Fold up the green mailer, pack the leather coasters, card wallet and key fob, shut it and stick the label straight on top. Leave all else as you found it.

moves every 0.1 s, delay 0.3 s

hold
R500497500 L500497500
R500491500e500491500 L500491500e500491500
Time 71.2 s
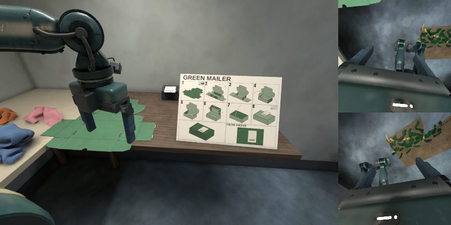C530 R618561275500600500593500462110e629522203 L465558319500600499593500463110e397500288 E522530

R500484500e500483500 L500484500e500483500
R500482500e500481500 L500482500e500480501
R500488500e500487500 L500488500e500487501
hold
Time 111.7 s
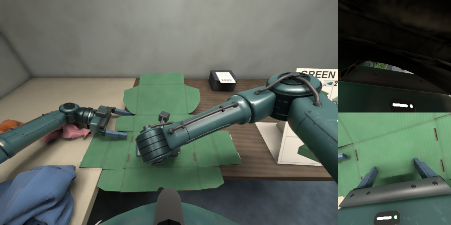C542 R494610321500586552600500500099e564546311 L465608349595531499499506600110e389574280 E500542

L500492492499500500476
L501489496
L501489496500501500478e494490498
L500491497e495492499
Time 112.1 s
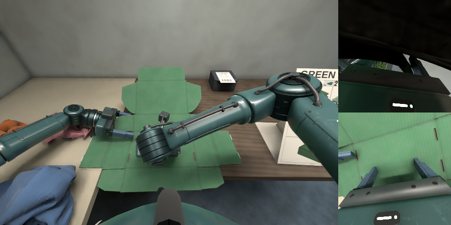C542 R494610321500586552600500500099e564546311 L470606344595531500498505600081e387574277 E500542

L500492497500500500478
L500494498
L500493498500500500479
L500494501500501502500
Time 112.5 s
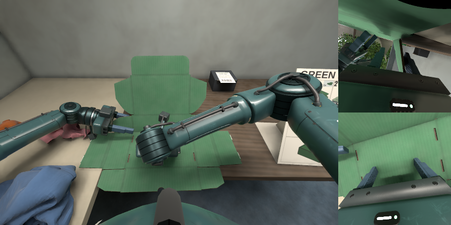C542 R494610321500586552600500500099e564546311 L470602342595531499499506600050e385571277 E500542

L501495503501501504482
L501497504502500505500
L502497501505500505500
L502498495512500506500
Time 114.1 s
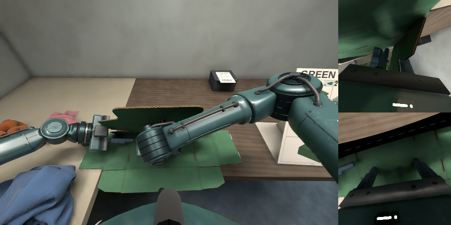C542 R494610320500586551600500500100e565546311 L470602331588541525498452588030e374565261 E500542

L499499510484501497510e507499515
L499501508484500497500
L499501509485500497505
L498502510486500497500
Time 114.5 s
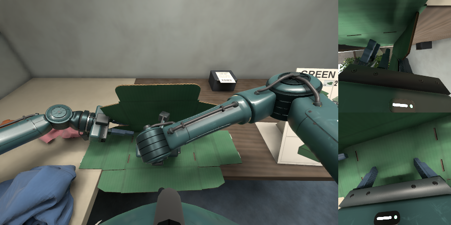C542 R494610320500586551600500500100e564546311 L471599335589543514499472596025e377565268 E500542

L496505512487501498503
L490510513490500499500
L484515513493500499500
L478516510498500500500
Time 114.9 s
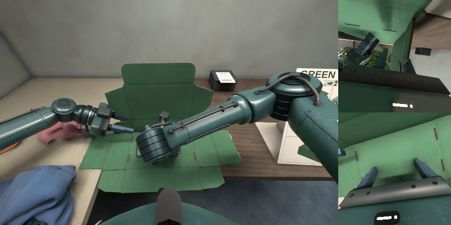C542 R494610321500586551600500500100e564546311 L470599339591541504499494600037e381566273 E500542

L474513506502500500500
L472511503503500500500
L474510499503500500495
L487503490
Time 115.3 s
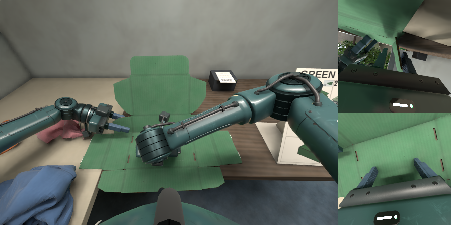C542 R494610320500586551600500500100e564546311 L465604343591540499499504600040e383568276 E500542

L500495480
L510489478
L515488480500500500500
L521489485
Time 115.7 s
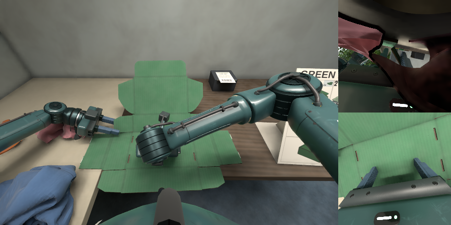C542 R494610320500586551600500500100e564546311 L455606342592540501499500600035e381568272 E500542

L525492490500500500492e499495501
L526496499
L524499506500500500485
L522504512
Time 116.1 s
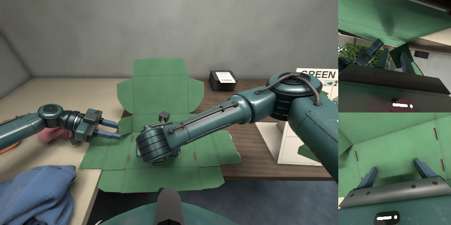C542 R494610321500586551600500500100e564546311 L461601333591541501499500600035e377565267 E500542

L521507516
L519510519
L517512519
L510509513
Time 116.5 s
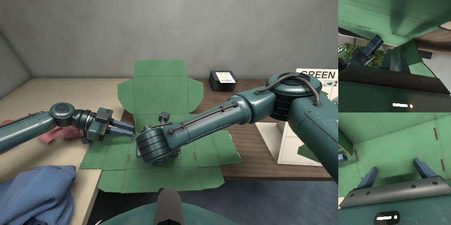C542 R494611321500586551600500500100e564546311 L471601334591541501499499600018e380566272 E500542

L502504505499500500497
L492495494
L485490485500500500500
L479489482
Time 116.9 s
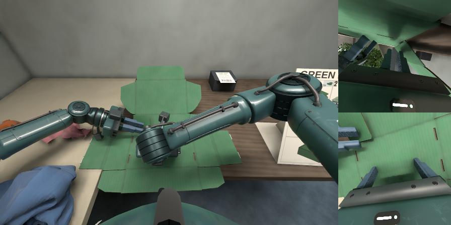C542 R494610320500586551600500500100e564546311 L478604340591541501499499600018e386570278 E500542

L478490485
L485493492
hold
hold
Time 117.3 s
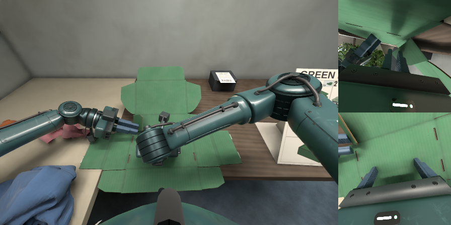C542 R494611321500586551600500500100e564546311 L473601335591541501499500600015e381567273 E500542

L500502501
hold
L498501501
L488501499500500501500
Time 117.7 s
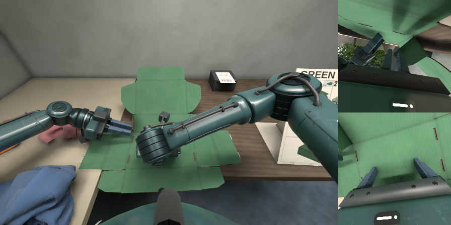C542 R494610321500586551600500500100e564546311 L469599333591541501499500600015e378566270 E500542

L477501496501499502510
R501511501 L471501493501499503500
R501509501 L473501490501500503521
R502503500498499500500 L482502484501500502500
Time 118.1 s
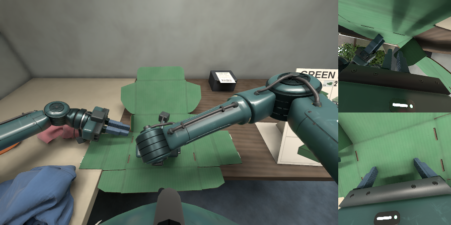C542 R494610320500586551600500500100e564546311 L465599332591542501499499600015e378565269 E500542

R502497499498498500500 L491503478502500502519
R502495502494498500500 L501503474502500503500
R501494506490498500500 L509502473501500503519
R500498509486499500500 L513504473501500503500
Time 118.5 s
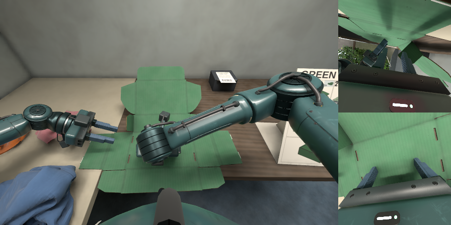C542 R494610320500587550600500501100e565546311 L456599326589545503498497600043e373561260 E500542

R500500511484500500500 L514504474501500503519
R500502511483500500500e502499500 L514504474501500503500
R501502511483500499500 L514504474501500502519e495490489
R500501511483500499500e498503500 L514504474502500502500
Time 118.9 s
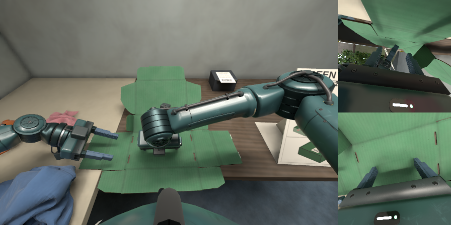C542 R495609322499593536600500503100e568545310 L460600315587549505498495600071e370556253 E500542

R500501511484500500500 L514503475502500503519
R500507508487500500500 L516508476501499503500
R500509506491500500500 L519509480501499503507
R500513502495500500500 L522513487501500503500
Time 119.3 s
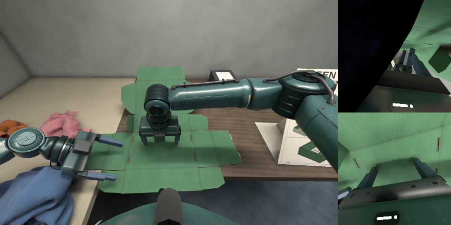C542 R495609327500599512600500503100e569545310 L465602304586551506498492600099e368552249 E500542

R500515501 L522515495501500502500
R500514501 L514516500
L504514503
L499509504
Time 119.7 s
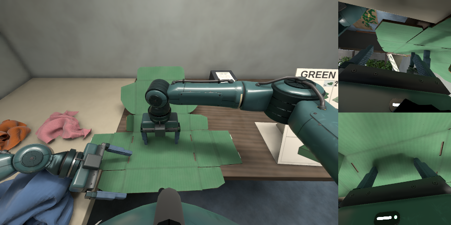C542 R495612329500600500600500503100e567548311 L473606297583555508497490599110e368554250 E500542

hold
L500501501
hold
hold
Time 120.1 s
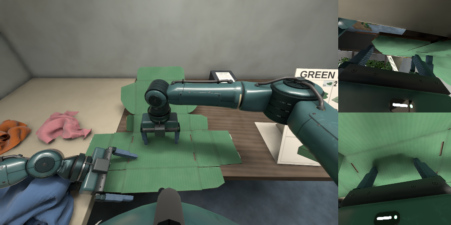C542 R495612330501600500600499503100e566549311 L476610298583555508497490599110e370558254 E500542

R500514499 L499500504500500501500
R500514498 L499499507
L500499510
L500500510
L499500507
L499500506501500500500
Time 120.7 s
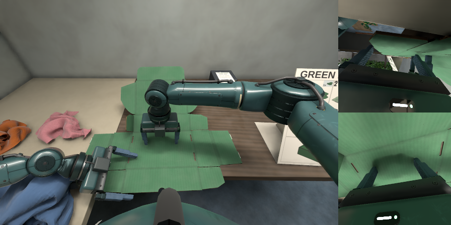C542 R495612330501600501600499503100e566549311 L476610299582556508497489599110e370558254 E500542

L499500506
hold
hold
hold
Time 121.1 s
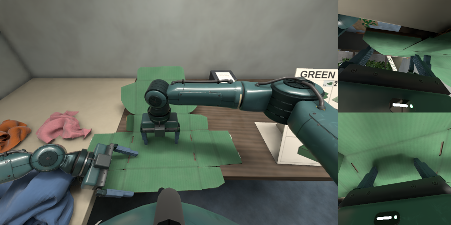C542 R495612330501600501600499503100e566549311 L476610300582556507498490600110e371559255 E500542

L499499506
L499497507498499500500
L499495508495499499500
L499492508496499499500
L499489508
L500485509
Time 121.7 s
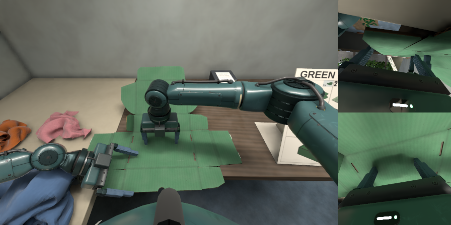C542 R495612330500600501600499502100e567549311 L476610300582556506499492600110e371559256 E500542

L500483510
L499483512
L499484514500498500497
L499485516
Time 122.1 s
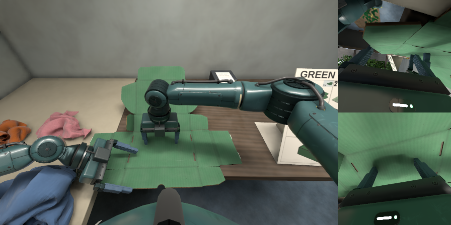C542 R495612330501600501600499502100e567549311 L476606301583556503499497600110e371559257 E500542

L499485518501498499485
L498489517
L497493518502498498480
L496495516501499497500
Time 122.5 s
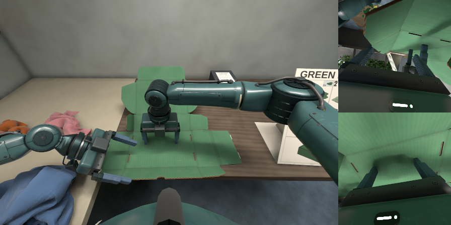C542 R495612330500600501600499502100e567549311 L476600304582557503499497600108e371557258 E500542

L494497515501499496480
L493501514501499496500
L494503513501500497480
L494505513501500497500
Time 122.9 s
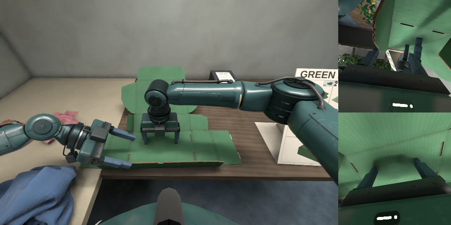C542 R495612330500600501600499502100e566549311 L475595310584554504498497600080e372558260 E500542

L493507513501499497481
L493509511500499497500
L495510510500500498488e501501503
L497513510e502502505
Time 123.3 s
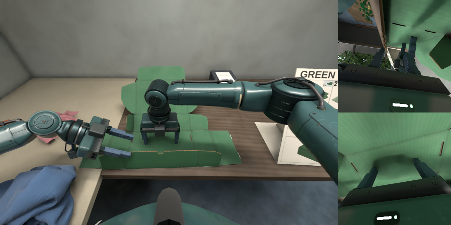C542 R495612330500600501600500502100e566549311 L473596314587550504498496600051e372559260 E500542

L497513509e503505504
L498510506
L498508503
hold
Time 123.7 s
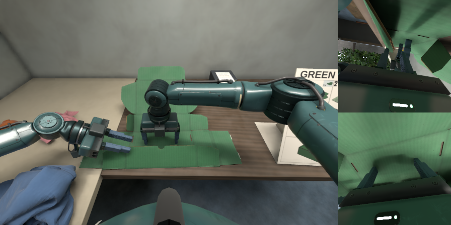C542 R495612330500600501600499502100e566549311 L471599318588547504498496600031e373561261 E500542

hold
hold
hold
hold
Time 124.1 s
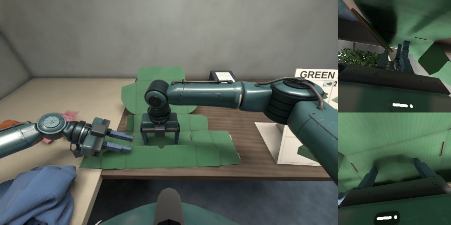C542 R495612330500600501600499502100e566549311 L471600319589546504498496600031e373562262 E500542

hold
hold
L499499492500500501507
L499493481
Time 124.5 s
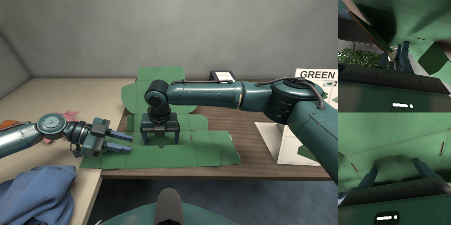C542 R495612330500600501600499502100e566549311 L471600319589546504498496600031e373562262 E500542

L498494475
L496500475500500500500
L490509478499500497500
L483514482497500495500
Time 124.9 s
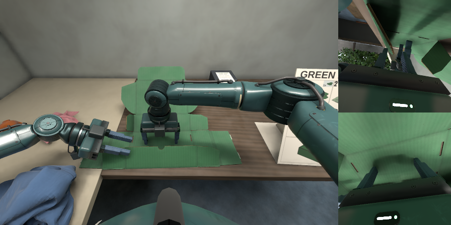C542 R495612330500600501600499502100e567549311 L471599315588546504498496600038e372560259 E500542

L477515487497500496500
L476513492498500497500
L476510497
L478508503500501500497
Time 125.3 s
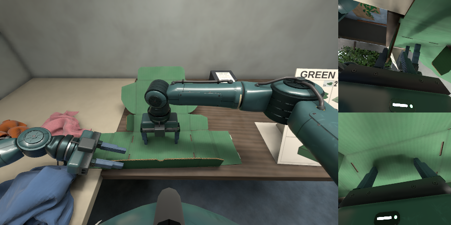C542 R495612330500600501600499502100e567549311 L467601306590543503497498600038e369556251 E500542

L488504515
L498500525500500500500
L508496529
L514495528
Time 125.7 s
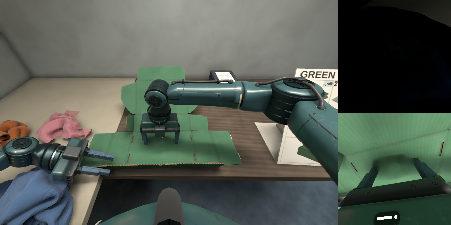C542 R495612330500600501600500502100e567549311 L457605304591541503497500600035e367553246 E500542

L521495522
L524497515500499500492
L525498506
L523499497499500499488
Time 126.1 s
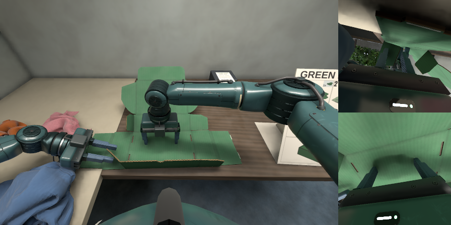C542 R495612330501600501600499502100e567549311 L459604314591541502498499600035e370559253 E500542

L522501490e502501506
L522503486
L521505481
L518506480
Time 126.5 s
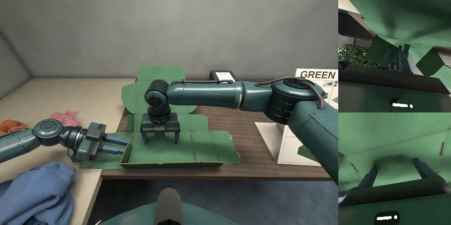C542 R495612330501600501600499502100e566549311 L469603317591541502498500600018e373563259 E500542

L511505487500500500500
L503502497500500500497
L492498510
L483495520
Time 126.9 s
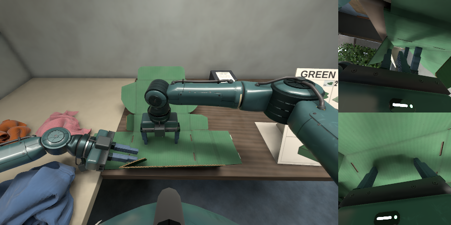C542 R495612330501600501600499502100e567548311 L478604309591541502497500600018e373563259 E500542

L476494523
L476495520
L484498512
hold
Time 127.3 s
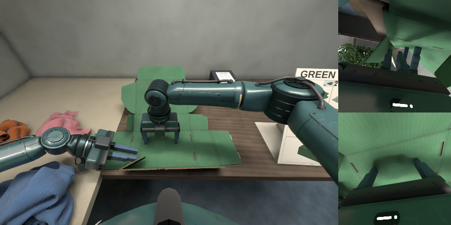C542 R495612330500600501600499502100e566549311 L475603312591541503497500600015e373563259 E500542

L499501501
hold
hold
hold
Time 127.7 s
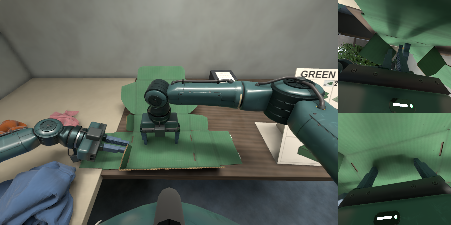C542 R495612330500600501600499502100e567548311 L469602317591541502498500600015e373562259 E500542

hold
L501500501
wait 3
R502500499 L493495500
R505486501499499501487 L488490500
R508474504 L488484500
